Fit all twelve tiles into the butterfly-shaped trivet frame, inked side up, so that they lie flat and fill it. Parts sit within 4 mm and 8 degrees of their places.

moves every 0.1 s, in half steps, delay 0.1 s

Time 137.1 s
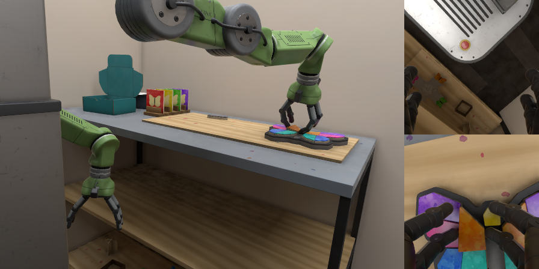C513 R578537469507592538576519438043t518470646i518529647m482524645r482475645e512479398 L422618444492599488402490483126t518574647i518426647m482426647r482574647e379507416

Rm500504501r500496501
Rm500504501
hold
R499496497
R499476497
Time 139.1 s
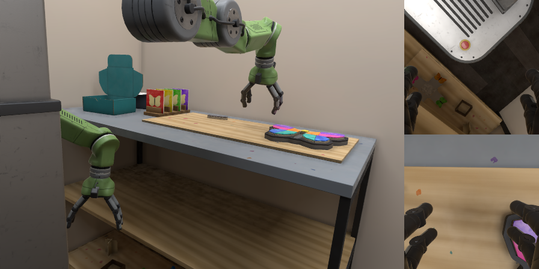C513 R552526501511592537586511449095t518445647i518555647m482555647r482445647e505473411 L422618444492599488402490483126t518574647i518426647m482426647r482574647e379507417

R420498593501488492500
R420498593501488492500
R420506591501488492500
R421514589501488492500e475492568 Le500498500
R433522576503490493500e476504559 Le502496501
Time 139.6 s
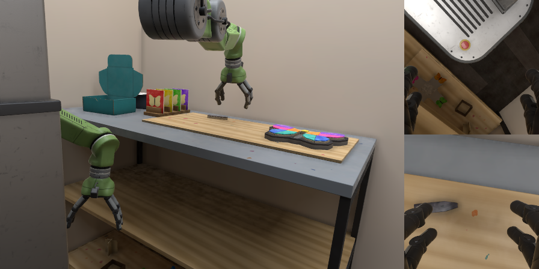C513 R530527527514592538591503459095t518445647i518555647m482555647r482445647e499469428 L422618444492599488402490483126t518574647i518426647m482426647r482574647e379507416

R447524563504492495500
R464522541503494497500
R478516523
R491510507
R498502499
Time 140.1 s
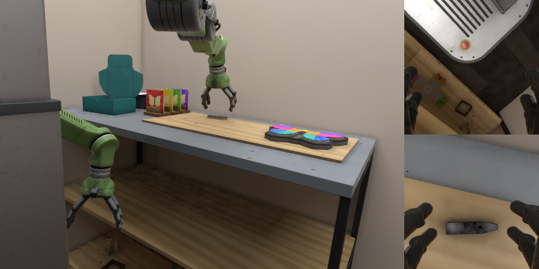C513 R519533541515591539593500464095t518445647i518555647m482555647r482445647e494468441 L422618444492599488402490483126t518574647i518426647m482426647r482574647e379507417

hold
hold
hold
R501498498
R501510498501498498500
R503528499
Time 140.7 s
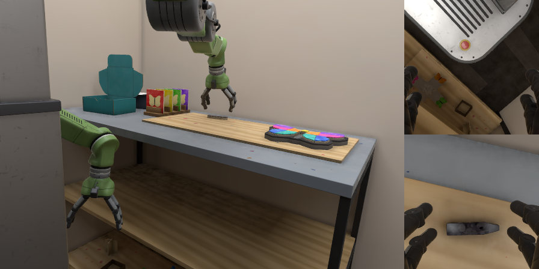C513 R519533541515591540593501464095t518445647i518555647m482555647r482445647e494468441 L422618444492599488402490483126t518574647i518426647m482426647r482574647e379507417

R503536499
R501532496
R500522496
hold
hold
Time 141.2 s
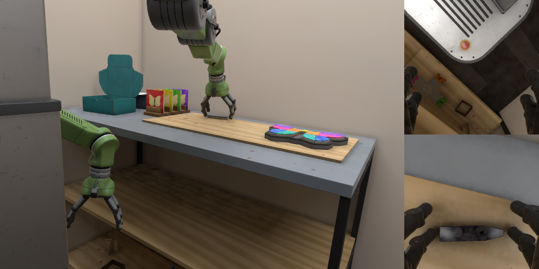C513 R519541541515591540594500465095t518445647i518555647m482555647r482445647e494470441 L422618444492599488402490483126t518574647i518426647m482426647r482574647e379507417

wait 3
R501500496
hold
R501498496
hold
hold
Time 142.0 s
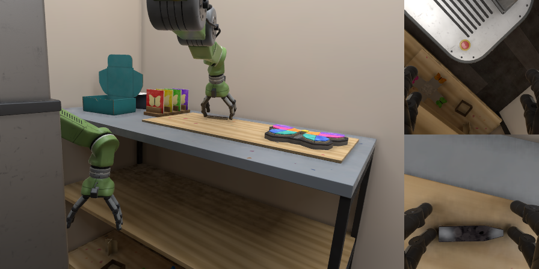C513 R520541541515590540594500465095t518445647i518555647m482555647r482444647e494471441 L422618444492599488402490483126t518574647i518426647m482426647r482574647e379507417

Rt500505500i500499500m500497500r500502500
Rt500507500i500497500m500495500r500504500
hold
Rt500502500i500497500m500495500r500505500
Ri500496500m500496500r500505500
hold
Rt500501500i500496500m500499500r500499500
Rt500499500i500500499m500498500r500502500
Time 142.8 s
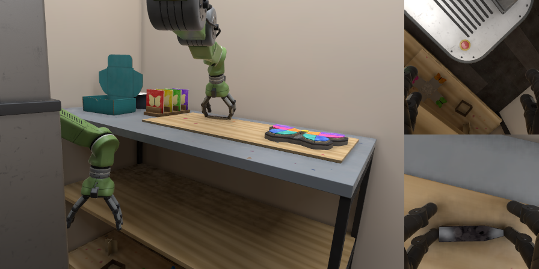C513 R519541541515590540594500465084t518451647i518550647m482549647r482449647e494471441 L422618444492599488402490483126t518574647i518426647m482426647r482574647e379507417

Rt500502500i500495500m500492500r500508500
Rt500503500i500495500r500509500
Rt500505500i500493500m500490500r500510500
Rt500503500m500491500
hold
Rt500498500i500504500m500499500r500503500
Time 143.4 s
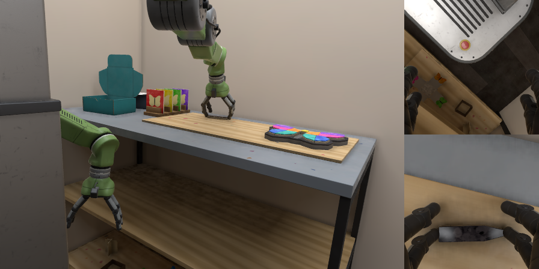C513 R520541541515590540594500465072t518455647i518543647m482548647r482450646e494471441 L422618444492599488402490483126t518574647i518426647m482426647r482574647e379507417

Rr500504500
Rm500498500r500505500
hold
R501496498m500496500r500506500
R501484498
R501468496500498500500m500495500r500506500
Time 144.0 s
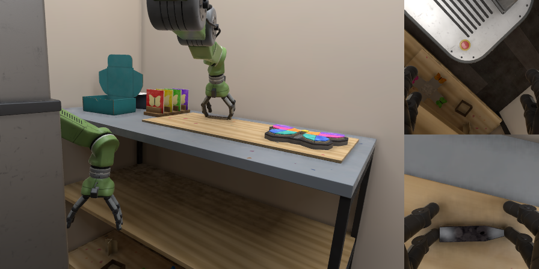C513 R520541541515590540594500465078t518453647i518547647m482550646r482450646e494471441 L422618444492599488402490483126t518574647i518426647m482426647r482574647e379507417

R504458491500490500500r500507501
R509454484500478500500m500494501
R516462472500460500500r500507501e521510474 Le502498501
R522470461499444502500m500493500r500508500e530514469
R528482453499432502500m500492500
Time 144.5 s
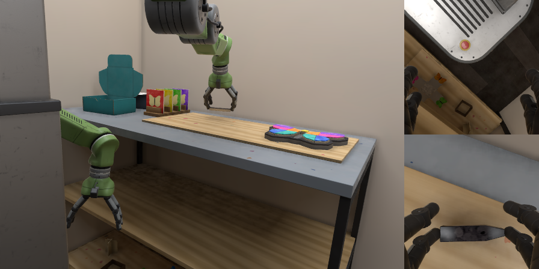C513 R521531538508590542598499481078t518453647i518547647m482550647r482451647e496470437 L422618444492599488402490483126t518574647i518426647m482426647r482574647e379506417

R532490448499424502500m500491500
R531496445499422504500m500491500r500508500
R531498445499420504500
R531498444499420502500m500490500
R530500441497420501500r500509500
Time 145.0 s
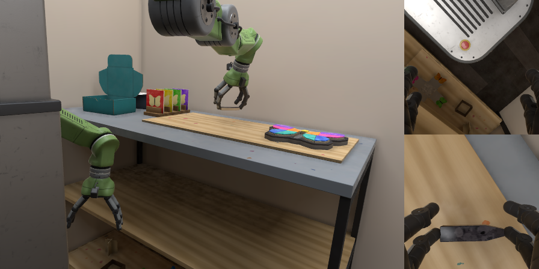C513 R528529525479590537588501548078t518453647i518547647m482550647r482451647e507471432 L422618444492599488402490483126t518574647i518426647m482426647r482574647e379506417

R529498438497420501500m500489500
R528498436497420503500r500509499
R528498431497420501500m500488499r500510499
R527496429497420501500
R525498426497420501500
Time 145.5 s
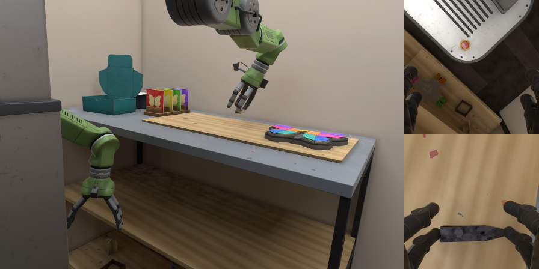C513 R535529508459591512532502595078t518453647i518547647m482549647r482451646e519463435 L422618444492599488402490483126t518574647i518426647m482426647r482574647e379506417

R525498426496420499500m500488500r500511500
R527498429497420497500r500512500
R531496435497422497500m500488500
R538498442498420495500m500487500r500513500
R544500451500420494500
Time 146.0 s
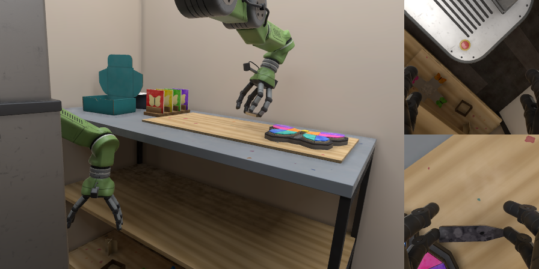C513 R543529488463591481460503592078t518453647i518547647m482549646r482451646e523459437 L422618444492599488402490483126t518574647i518426647m482426647r482574647e379506417

R547500454500420494500r500514500
R547498454500420496500
R545498451496420499500m500486500e488524487
R544498451494420500500r500515500e486516481 Le497508497
R544498451494420498500e479526472
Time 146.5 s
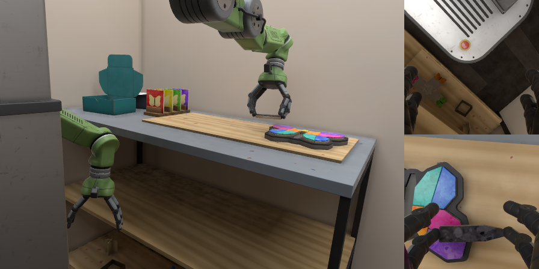C513 R556529476488592463409505541078t518453647i518547647m482549646r482451646e520465435 L422618444492599488402490483126t518574647i518426647m482426647r482574647e379506417

R542500448493420497500e473544459
R542496448495420496500m500485500r500515500e469550449 Le500502500
R541500447497422497500r500516500e466568439 Le498504499
R541504447499422497500m500484500e469582433 Le500500500
R540510449499422497500
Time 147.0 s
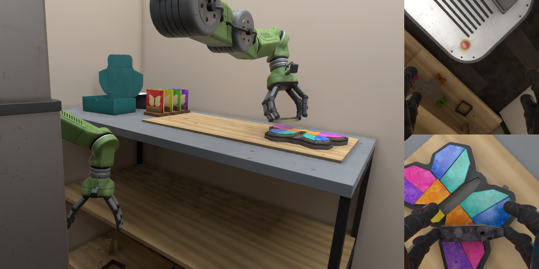C513 R569529462519591463406507468078t518453647i518547647m482549647r482451647e513478422 L422618444492599488402490483126t518574647i518426647m482426647r482574647e379507416

R533514455499432497500r500516499
R527516466499446497500m500483499
R518514477499462497500r500517499
R510510485501476498500
R505504493501488498500m500482499
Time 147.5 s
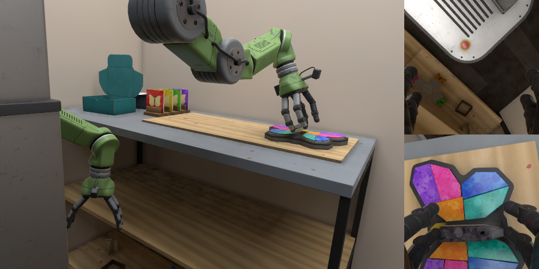C513 R578533452537590479437508423078t518453647i518547647m482549647r482451647e507494407 L422618444492599488402490483126t518574647i518426647m482426647r482574647e379507417

hold
Rr500518499
Rm500481499
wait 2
R496500499r500519499
Rm500480498
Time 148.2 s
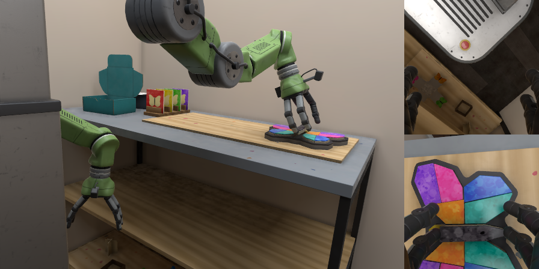C513 R578533452539590481441509419078t518453647i518547647m482549647r482451647e506495406 L422618444492599488402490483126t518574647i518426647m482426647r482574647e379507417

Rr500519498
hold
Rm500480498r500520498
hold
R498498499499500502500t500497500i500503500m500482499r500518499
R498500499m500483499r500517499
R500504500
R500508500
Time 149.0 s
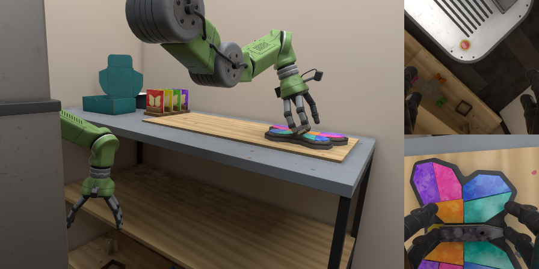C513 R578534452538590481441508419082t518451647i518549647m482548646r482451646e506495406 L422618444492599488402490483126t518574647i518426647m482426647r482574647e379507417

R499510497
R499508497
R498504499m500484500r500517500
Rr500516500
hold
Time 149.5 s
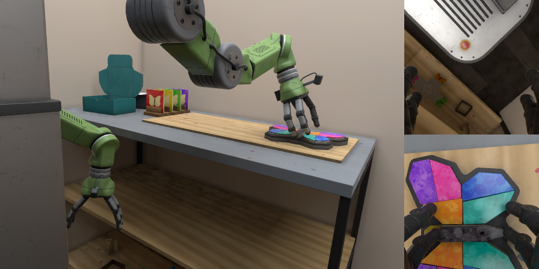C513 R578536452538590481441508419083t518450647i518549647m482549646r482451646e506496406 L422618444492599488402490483126t518574647i518426647m482426647r482574647e379507417

Rm500485500
hold
Rt500495500i500505500m500490501r500511501
Rt500491500i500509500m500495502r500505502
R498500499500502500500m500497502r500504502
Rt500496500m500499501r500502501
Rm500501501r500501501
Rm500502500r500499500
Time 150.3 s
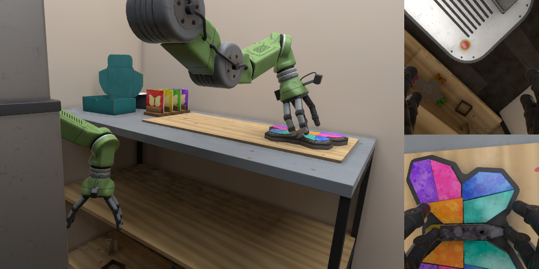C513 R578536452538590480441508420100t518442647i518558647m482549648r482450648e506495406 L422618444492599488402490483126t518574647i518426647m482426647r482574647e379507417

Rm500504500r500498500
R499502497m500506499r500498499
Rm500507499r500497499
Rm500508499r500495499
Rr500494499
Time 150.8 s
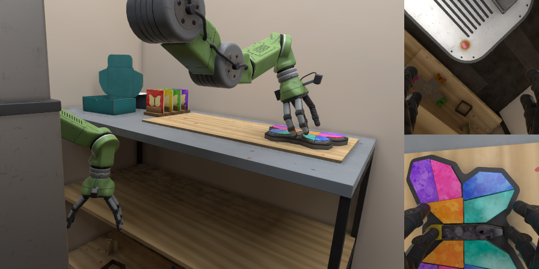C513 R578536452538590480441507420100t518442647i518558647m482553648r482447648e507495406 L422618444492599488402490483126t518574647i518426647m482426647r482574647e379507417

R499486497m500503499r500494499
R500464500
R492444499500494500500r500499500
R477436499496484499500
R453420498493472495500
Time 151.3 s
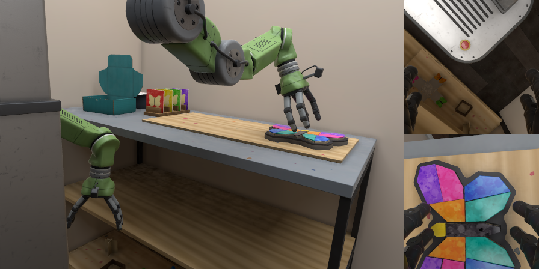C513 R578530452538590481442508419100t518442647i518558647m482559647r482441647e506494406 L422618444492599488402490483126t518574647i518426647m482426647r482574647e379507417

R429396499488456493500
R416392499486448492500
R418410499489450491500
R434442499490458492500
R455472499491472494500
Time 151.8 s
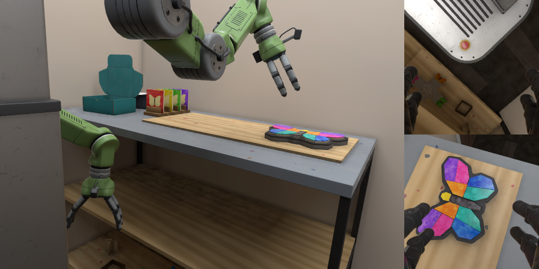C513 R560505453551586491478503403100t518442647i518558647m482559647r482441647e496492402 L422618444492599488402490483126t518574647i518426647m482426647r482574647e379507417

R475490498495484496500
hold
hold
hold
hold
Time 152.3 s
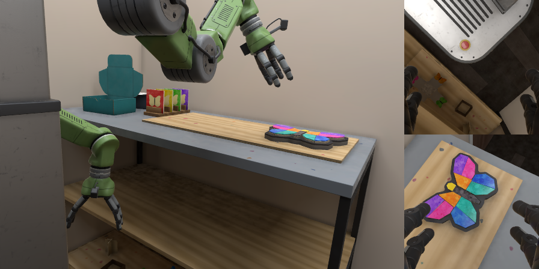C513 R554501453555584496492500400100t518442647i518558647m482559647r482441647e492493399 L422618444492599488402490483126t518574647i518426647m482426647r482574647e379507417

hold
hold
hold
hold
hold
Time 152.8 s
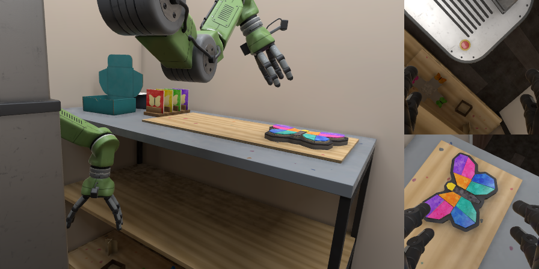C513 R554501453554584496492500400100t518442647i518558647m482559647r482441647e492493399 L422618444492599488402490483126t518574647i518426647m482426647r482574647e379507417

hold
hold
hold
hold
hold
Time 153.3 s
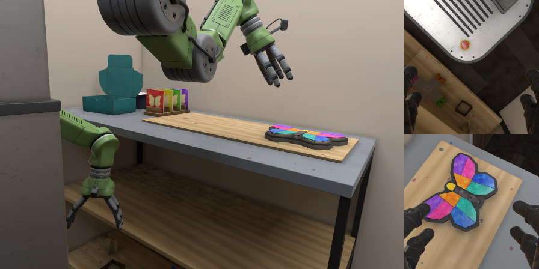C513 R554501453554584496492500400100t518442647i518558647m482559647r482441647e492493399 L422618444492599488402490483126t518574647i518426647m482426647r482574647e379507417

done
